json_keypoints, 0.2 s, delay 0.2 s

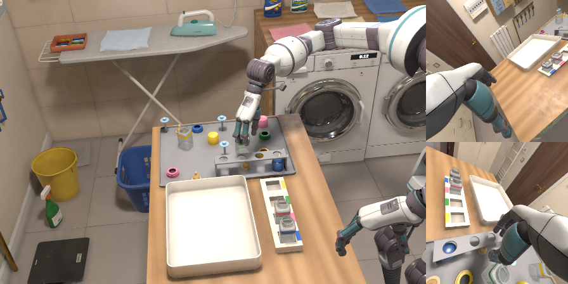R 554 -425 152, 1 -1 -100, 86 51 0, 49, tips 22 23 153, 34 93 155, 9 92 154. L 599 353 352, 1 0 -100, -87 50 -1, 119, tips 21 14 152, 30 -130 154, 6 -130 154. Base. Camera 1194 942 1268, -27 -75 -60, -92 38 -6
{"right": {"points": [552.6, -424.4, 272.0, 524.1, -442.8, 151.8, 583.4, -407.8, 152.1], "thumb": [21.7, 23.3, 153.3], "index": [33.9, 92.6, 154.6], "middle": [8.7, 92.4, 154.1]}, "left": {"points": [598.3, 353.1, 472.1, 538.9, 388.0, 351.7, 659.5, 318.8, 352.5], "thumb": [21.4, 13.5, 151.9], "index": [29.9, -129.6, 153.6], "middle": [5.8, -130.1, 154.5]}, "base": [0.0, 0.0, 0.000]}

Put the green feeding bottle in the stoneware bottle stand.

{"right": {"points": [546.3, -502.7, 259.9, 515.5, -520.0, 140.1, 575.0, -484.7, 139.7], "thumb": [21.8, 23.3, 153.3], "index": [33.9, 92.7, 154.5], "middle": [8.6, 92.5, 154.0]}, "left": {"points": [598.6, 352.9, 471.9, 539.0, 388.0, 351.7, 659.6, 318.8, 352.2]}, "base": [0.0, 0.1, 0.000]}
